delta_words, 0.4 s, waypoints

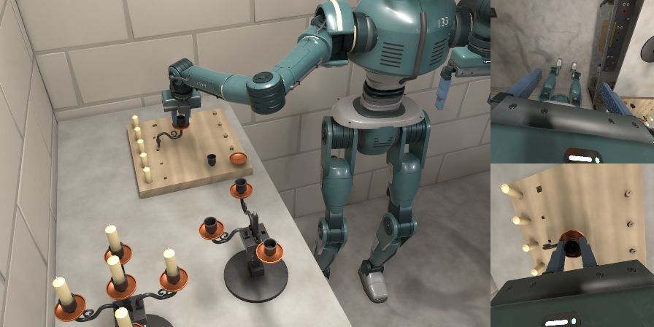R -218 784 1190, -15 95 28, 95 6 30, 27. L 477 523 850, 0 100 0, -99 0 -10, 110. Base. Camera 1780, -1 63 78, 100 2 0

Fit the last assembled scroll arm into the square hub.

R right 72 up 73 near 110 tipaway 1 tipright 1 close 27 L right 0
